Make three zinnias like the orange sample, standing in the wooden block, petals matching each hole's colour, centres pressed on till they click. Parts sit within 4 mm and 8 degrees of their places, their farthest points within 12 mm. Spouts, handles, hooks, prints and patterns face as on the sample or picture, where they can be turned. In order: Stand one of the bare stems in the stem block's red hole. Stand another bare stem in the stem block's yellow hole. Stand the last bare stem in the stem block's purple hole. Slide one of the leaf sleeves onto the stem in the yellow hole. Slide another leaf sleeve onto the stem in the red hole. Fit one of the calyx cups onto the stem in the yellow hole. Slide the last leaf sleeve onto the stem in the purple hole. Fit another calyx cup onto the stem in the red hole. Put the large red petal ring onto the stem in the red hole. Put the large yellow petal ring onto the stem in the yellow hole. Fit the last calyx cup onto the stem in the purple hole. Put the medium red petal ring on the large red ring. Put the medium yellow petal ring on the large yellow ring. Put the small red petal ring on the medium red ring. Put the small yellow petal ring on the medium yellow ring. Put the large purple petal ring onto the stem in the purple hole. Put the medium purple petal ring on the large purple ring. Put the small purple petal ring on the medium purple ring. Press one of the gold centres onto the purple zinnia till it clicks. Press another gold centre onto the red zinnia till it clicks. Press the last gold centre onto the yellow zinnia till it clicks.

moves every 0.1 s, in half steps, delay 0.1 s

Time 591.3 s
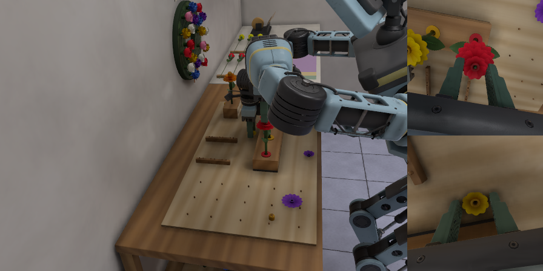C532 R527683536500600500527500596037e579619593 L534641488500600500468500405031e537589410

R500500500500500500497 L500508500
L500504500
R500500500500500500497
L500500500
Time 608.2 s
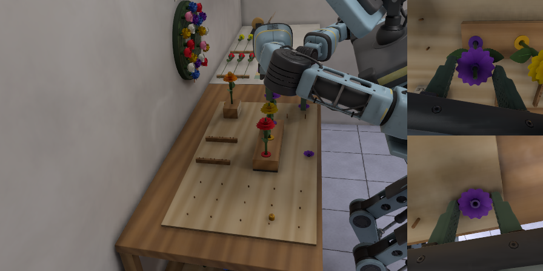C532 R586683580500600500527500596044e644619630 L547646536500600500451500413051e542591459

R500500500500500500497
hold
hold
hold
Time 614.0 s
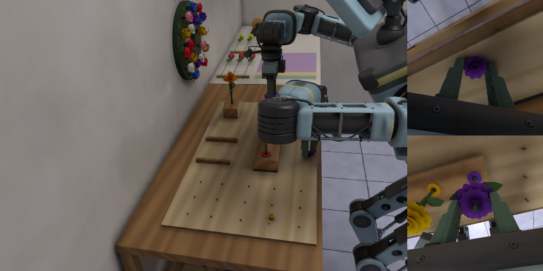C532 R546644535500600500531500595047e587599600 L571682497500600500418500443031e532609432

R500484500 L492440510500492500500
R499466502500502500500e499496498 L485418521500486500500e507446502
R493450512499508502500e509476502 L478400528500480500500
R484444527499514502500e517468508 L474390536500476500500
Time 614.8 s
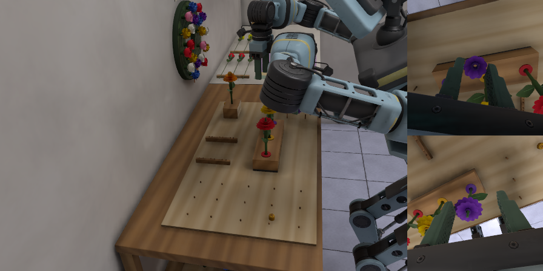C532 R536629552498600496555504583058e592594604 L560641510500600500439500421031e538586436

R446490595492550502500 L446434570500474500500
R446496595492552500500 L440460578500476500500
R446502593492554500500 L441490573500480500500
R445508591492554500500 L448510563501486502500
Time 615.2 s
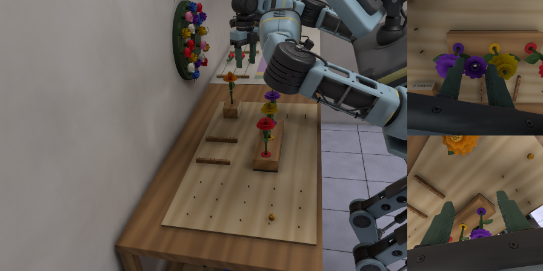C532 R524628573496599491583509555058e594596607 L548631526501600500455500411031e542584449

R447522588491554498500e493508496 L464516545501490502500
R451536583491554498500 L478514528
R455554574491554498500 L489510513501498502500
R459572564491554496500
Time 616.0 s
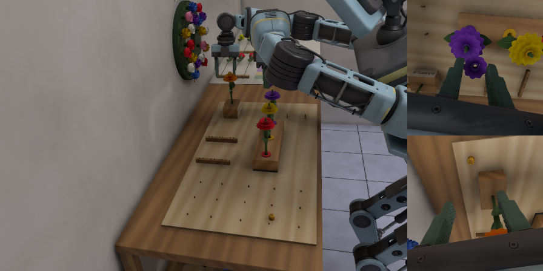C532 R507656601491598481597505478058e589609605 L543634533500600500459500409031e543586456

R494598508493536496500e499546502
R497584503493526498500e501542502
R498560499496514499500
R500538500498506499500
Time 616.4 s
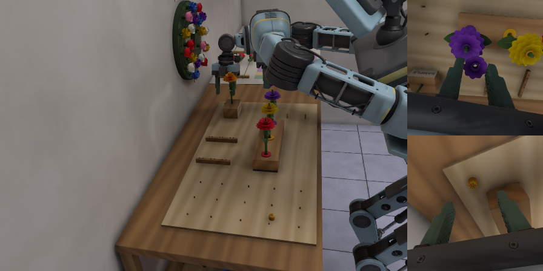C532 R506675602489597478591501458058e589618605 L543634533500600500459500409031e543586456

R500518500500502500500
hold
hold
hold
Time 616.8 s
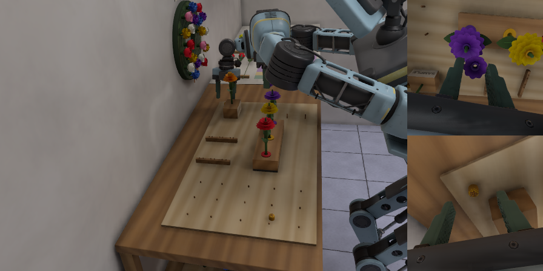C532 R507677602489597478590500457058e589619605 L543634533500600500459500409031e543586456

R500508500500500500467 L507500504
R499518502 L515502509
R499524502 L520506513
R499522502 L518508512
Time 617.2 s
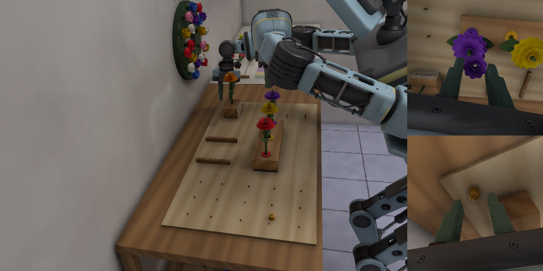C532 R506680602489597478590500457025e589621604 L546634535500600500459500409031e544586458

R500518500 L512510507
R500514500 L505512503
L501512502e501500502
L498512501e501500502
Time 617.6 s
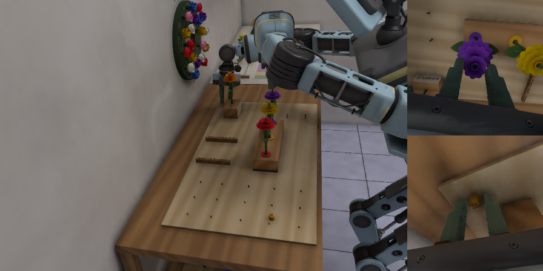C532 R506683602489597478590500457025e588623604 L547637536500600500459500409031e544586459

L498510501e500500500
R500500500 L500510500e498504501
hold
hold
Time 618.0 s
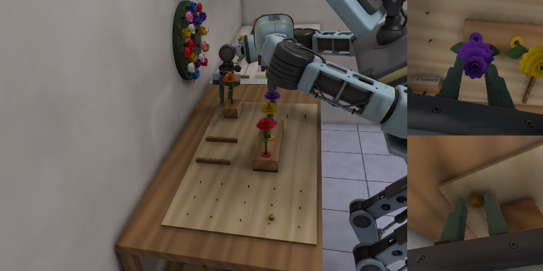C532 R506683602489597478590500457025e588623604 L547639536500600500459500409031e544587459

hold
R500500500500500500475 L500508500
L500516500
L500514500
L498508501
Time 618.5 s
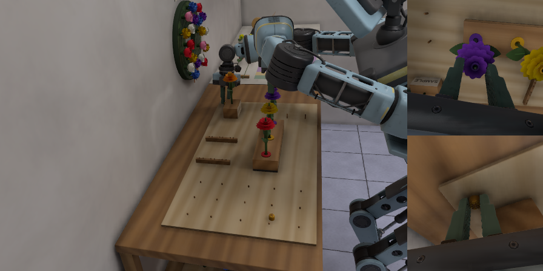C532 R506683602489597478590500457014e588623604 L547641536500600500459500409031e544588459

hold
hold
hold
hold
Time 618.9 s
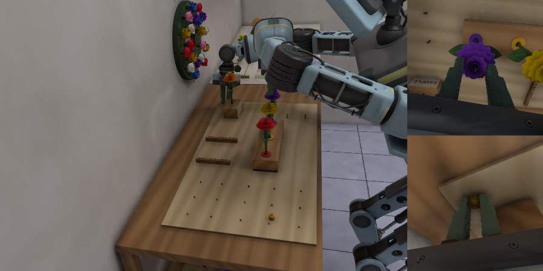C532 R506683602489597478590500457014e588623604 L547642536500600500459500409031e543588459

R500486500 L500500500500500500516
R500468500500498500500 L500498500
R500440500502492499500 L502486499
R502418499502486499500 L501470496
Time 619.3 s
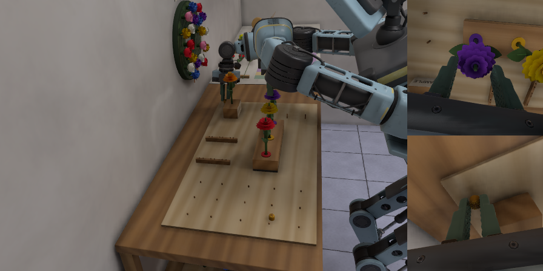C532 R506679602489597478591501458014e588621604 L547641536500600500459500409047e543588459

R503396497502482499500e490444494 L497454482500496500500
R505386495501478498500e490438484 L493448465500490500500
R509384485502472499500e488440485 L489454433500486500500
R513388478502470499500 L485464405499482498500
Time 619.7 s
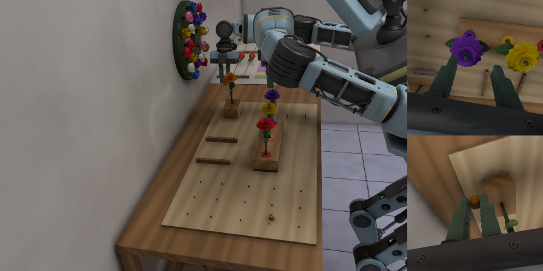C532 R507652601494597479597501475014e587607602 L546630528500600500465500406047e543582451

R520392466502470499500 L481476389499478498500
R527400452501468498500 L480486383500474500500e487490386
R536418439501468498500 L480496383500472500500e495494386
R544434424499468498500 L480504383498472499500e501502386
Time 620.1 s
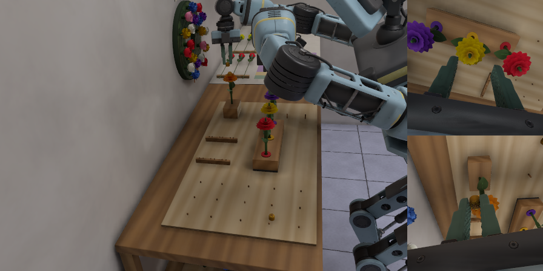C532 R512633593499598479600500496014e587599601 L542627506500600501481501402047e540580432

R552456412499468498500e523480517 L480514385498472499500e506512387
R553478403498466499500e519488516 L481522387500470500500e512518387
R555494401498468499500e514498513 L481530387500470500500e518524394
R557502400498468499500e506504509 L480536392498470499500e523530397
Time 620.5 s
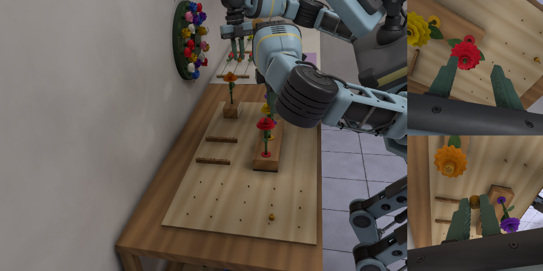C532 R525624571505598480597500524014e592594604 L537631478500600501506501400047e542584400

R558510398498470499500e501508502 L481544395498470499500e528534402
R556518399497472497500e493510496 L483552397500470500500
R554524399495472497500e490510492 L482558399500470500500
R553528401496474499500 L483562401498470501500
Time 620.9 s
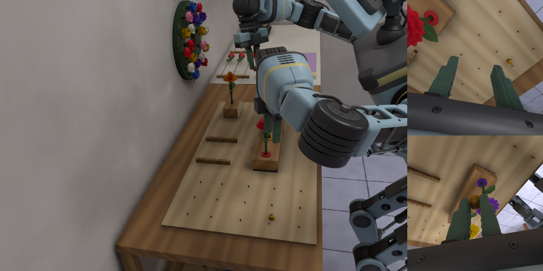C532 R538627549510598480589500545014e591596604 L533642455500600501529501404047e550593379

R547530418498480499500 L484568407498472501500
R537530435498486499500 L486576413500474500500
R525524454498492499500 L486584421500476500500
R515516471498494499500 L487588433498478501500
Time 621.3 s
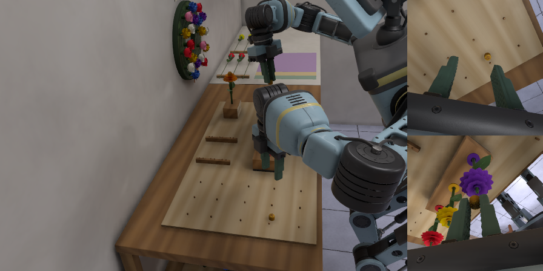C532 R546633534513597481583500556014e588599601 L529659435500600501548500412047e560604364

R507506488 L492584454498482501500e526526475
R501502498 L495574474500488500500
L497554490500494500500
L499534496500496500500
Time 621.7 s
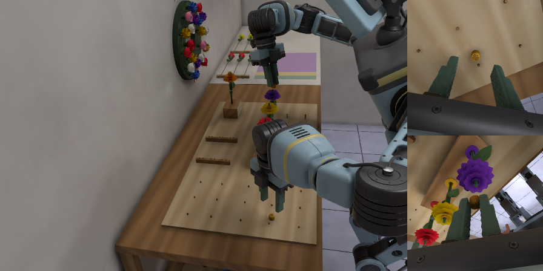C532 R547634532514597480582500557014e587599601 L528675429500600500556500417047e564610360

L500516500
hold
hold
hold
R500500506 L500508500500500500479
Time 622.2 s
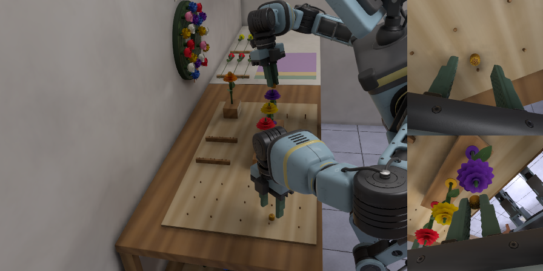C532 R547634532514597480582500557014e587599601 L528677428500600500557500418047e564610360

R497502513 L500516500
R498506515 L500522500
R498510515 L500522500
R498512509 L500520500
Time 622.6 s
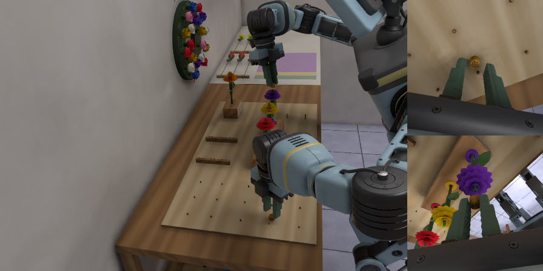C532 R547635535514597480582500557014e588600602 L528681429500600500557500418026e563612361

R499512504 L500514500
R500512500e502496501
R501510496e502496501
R501508496
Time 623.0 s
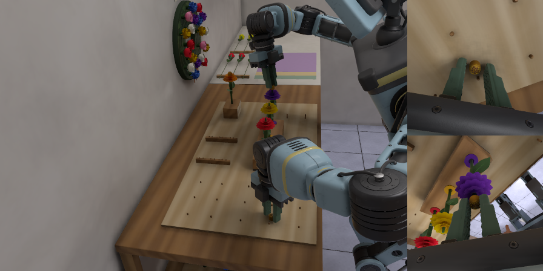C532 R546638536514597480582500557014e589600603 L528683429500600500557500418026e563612361

R500510500
hold
hold
hold
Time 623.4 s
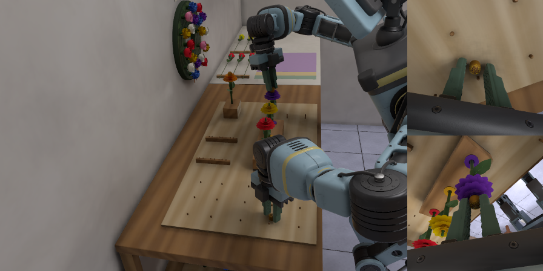C532 R546639535514597480582500557014e589601603 L528683429500600500557500418026e563612361

hold
hold
R500504500 L500500500500500500474
R500508500
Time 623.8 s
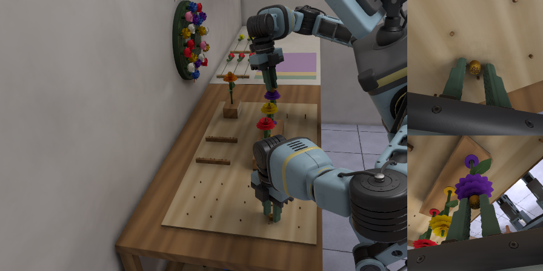C532 R546639535514597480582500557014e589601603 L528683429500600500557500418026e563612361

R500512500
R500514500
R500520500
R501524502
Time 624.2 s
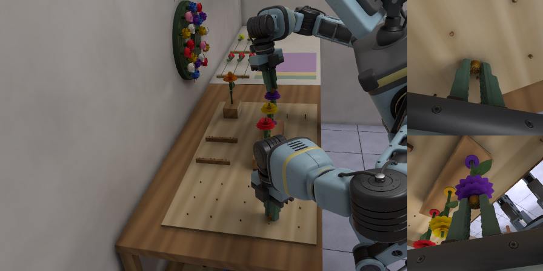C532 R546640535513597480582501557014e589602603 L528683428500600500557500418015e563612361

R501528502
R501528502
hold
hold
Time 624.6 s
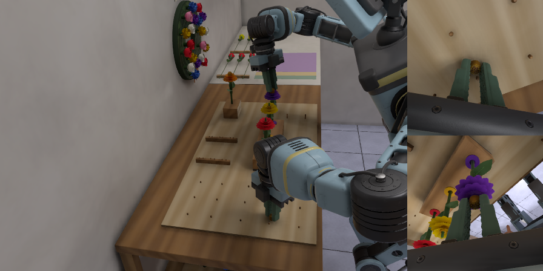C532 R546640535513597479582501557014e589602604 L528683428500600500557500418015e563612361

R500518500
R500510500
R500506500
R501502502
hold
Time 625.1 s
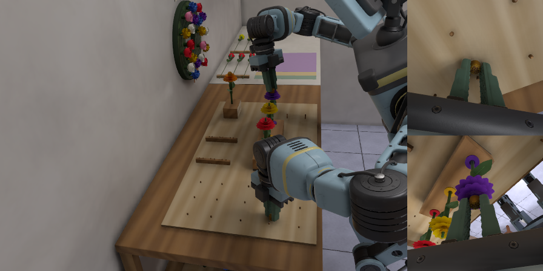C532 R546640535513597480582500557014e589602603 L528683429500600500557500418015e563613361

R502502499
hold
hold
R500502500500500500520 L500486500
R500498500 L499466504500502500500
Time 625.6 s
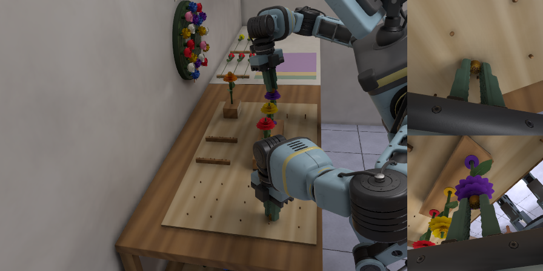C532 R547640535513597480582500557014e589602603 L528683429500600500557500418015e563612361

R500484500 L501440518500508500500
R501470502e499494496 L501420537500514500500e479464522
R503474518502502499500 L503410559500518500500
R508490537504504501500e524486521 L503406576500522500500
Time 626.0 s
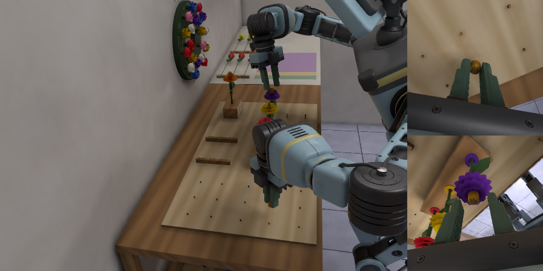C532 R547636536513597480582501557034e589601603 L528668434500600500551501414015e559605365

R516514568506508500500e541496539 L503410584498526499500
R520532592509512502500e557510553 L505412590499528498500
R522548608511516503500 L506418594500528500500
R523554614512520505500 L504424596500528500500
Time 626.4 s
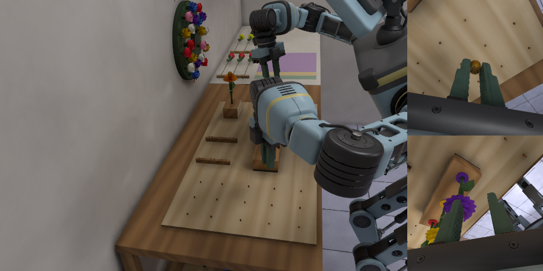C532 R550640552511598485586498550034e601603614 L529648453500600500532500405015e548594381

R523564612514520507500 L503434600500526500500e464454592
R522568608514520507500e576526544 L504444604502524499500e470456599
R521578598514520507500e571524535 L504462596502518499500
R518586586512520507500 L503480582501514502500
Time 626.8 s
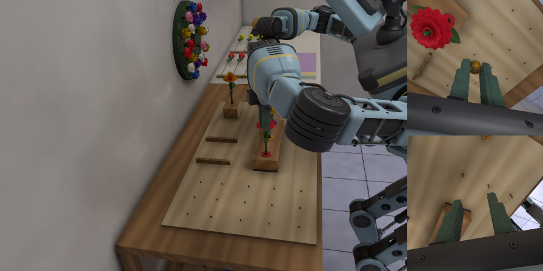C532 R555654576504600493593499536034e618609624 L530635475501600500514499401015e541585401

R512590561510516506500 L501496560501510502500
R506584538507512504500 L499504537
R503564518 L500504516502502499500
R502540506502502501500
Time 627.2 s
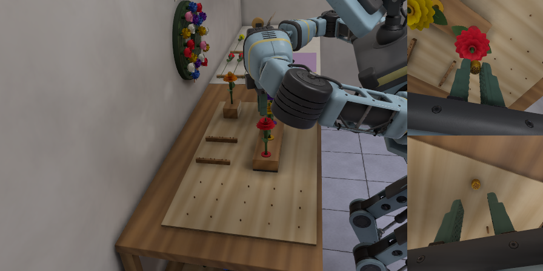C532 R557673588500600499597500525034e624616627 L531634487500600500508500400015e539585410

R500518500
hold
hold
R500508500500500500492 L504502501
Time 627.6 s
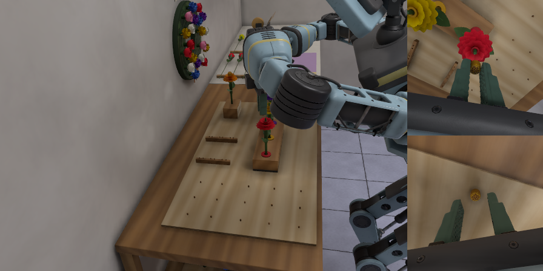C532 R557677588500600500597500525034e624617627 L531634487500600500508500400015e539585410

R500518500 L509502504
R500522500 L514504505
R500522500 L513510503
R500520500 L509514502
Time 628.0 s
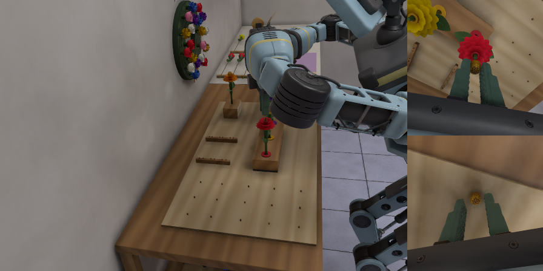C532 R557681588500600500597500525026e624618627 L534635488500600500508500400015e539585410

R500514500 L502514501
L498512501
L498510499
R500500500 L498510499
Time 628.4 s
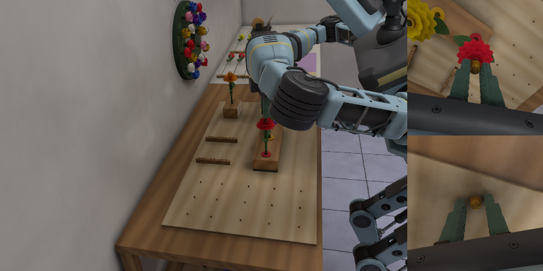C532 R557683588500600500597500525026e624619627 L534638488500600500508500400015e538586410

L500510500
hold
hold
hold
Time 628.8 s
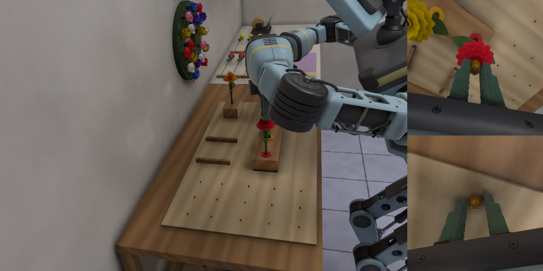C532 R557683588500600500597500525026e624619627 L534639488500600500508500400015e538587410

hold
hold
hold
R500500500502500499474 L500504500
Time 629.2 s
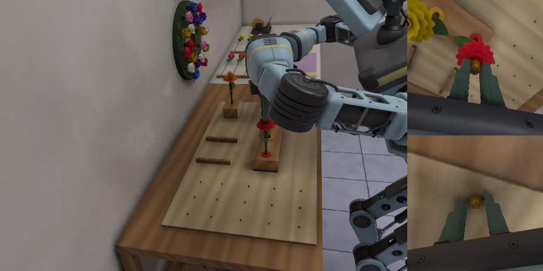C532 R557683588500600500597500525026e624619627 L534639488500600500508500400015e538587410

L500508500
L500512500
L500512500
L500518500
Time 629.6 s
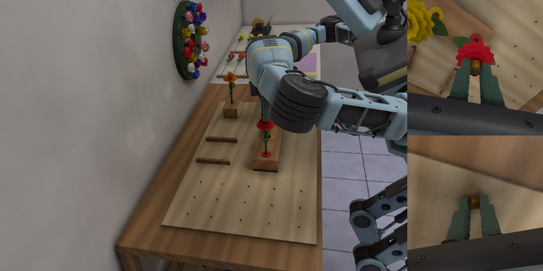C532 R557683588500600501597500525014e624619626 L534640488500600500508500400015e538588410

L499522498
L499524498
L498526499
L498528499
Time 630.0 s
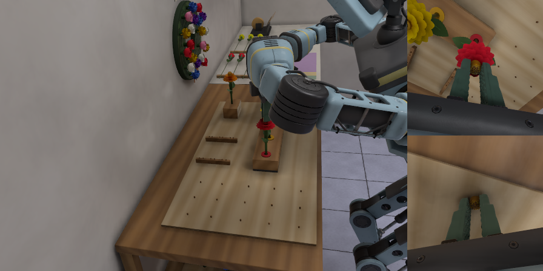C532 R558683588500600501597500525014e624619626 L534640488499600501508501400015e538588410

L499526498
L499518498
L499508498
L498504499
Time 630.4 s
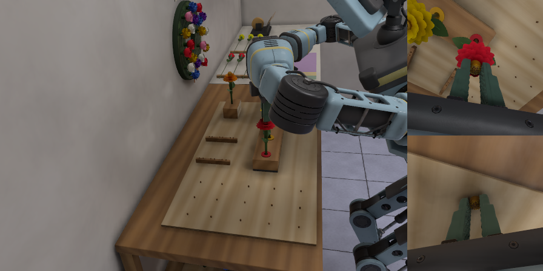C532 R557683588500600501597500525014e624619626 L534640488500600501508501400015e538588410

L498500499e503492503
Re502494501
L502500499
hold
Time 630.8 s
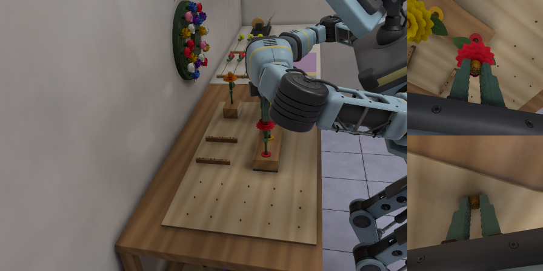C532 R557683588500600500597500525014e624618627 L534640488500600500508500400015e538587410

L500500500
R500498500 L500500500500500500517
R499486498
R499468496 L500498500
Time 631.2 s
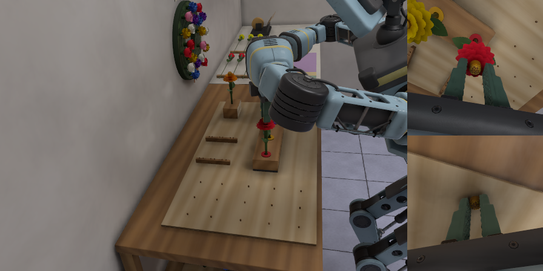C532 R557682588500600501597500525014e624618626 L534640488500600500508500400032e538587410

R496442486500496500500 L500484500
R494420470500490500500 L501470498
R492406453500486500500e468460488 L510468483
R488400437499484498500 L523472463
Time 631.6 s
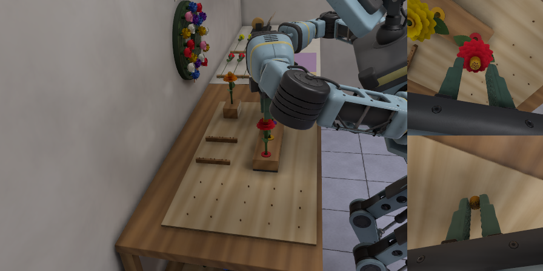C532 R556666582499600501595500531014e620612625 L535635486500600500508500400032e539585409

R486400429499482498500 L543478435
R487406425500482500500 L558484413
R485410419500480500500 L567486400
R483418411500480500500e436452453 L570490395e548508401
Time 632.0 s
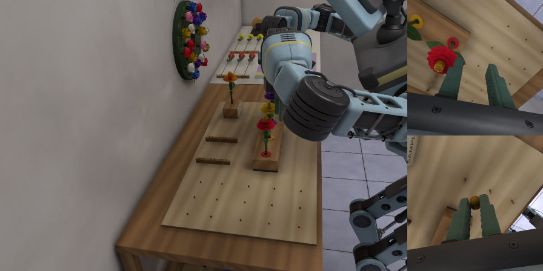C532 R553644566500600501590500544014e607603618 L546631469500600500508501400032e545584391

R481432402498480501500e433452443 L564492405e551508410
R479446396498478501500e430460436 L554494422e546512430
R478462390500480500500e427468426 L536496447e534510450
R476480384499480498500e429476419 L522500467
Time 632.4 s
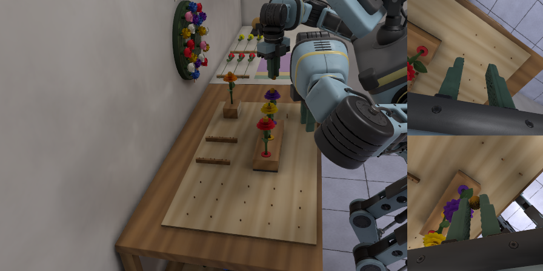C532 R549632543500600501581500558014e592594604 L558630452499600500508500400032e555587375

R476494382500482500500e434480414 L510500483
R478506386500484500500
R481512402498488501500
R484516422498490501500
